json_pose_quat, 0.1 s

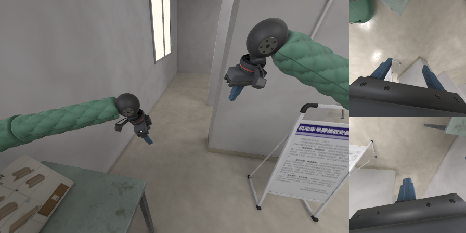R 573 -303 1439, 34 0 -94, -2 100 -1, 0. L 641 45 1229, 24 -26 -94, 97 11 21, 80. Base. Camera 153 -17 1649, 83 -11 -55, -14 -99 0
{"right": {"position": [0.573, -0.303, 1.439], "rotation": [0.173, -0.012, 0.985, -0.002], "gripper": 0.000}, "left": {"position": [0.641, 0.045, 1.229], "rotation": [0.178, 0.666, 0.724, -0.016], "gripper": 0.080}, "base": [0.000, 0.000, 0.000]}

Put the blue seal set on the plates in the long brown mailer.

{"right": {"position": [0.572, -0.301, 1.440]}, "left": {"position": [0.633, 0.106, 1.230], "rotation": [0.166, 0.620, 0.767, -0.018]}}
